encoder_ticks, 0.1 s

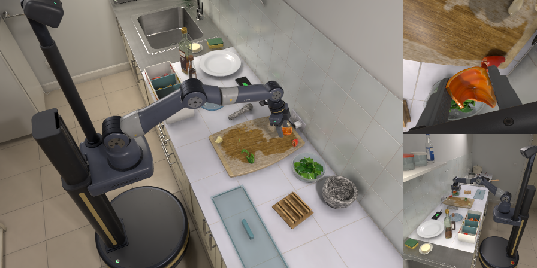R joints 11 70 24 -13 70 43, 765 -185 122, 22 -27 -94, 77 63 0, 47. Torso joints 580. Base. Camera 118 -925 1226, 21 60 -77, 93 -37 -4
2172,2848,2319,1895,2848,2534,47,580,0,0,2048

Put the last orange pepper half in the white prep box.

2169,2833,2327,1895,2857,2534,43,580,0,0,2048
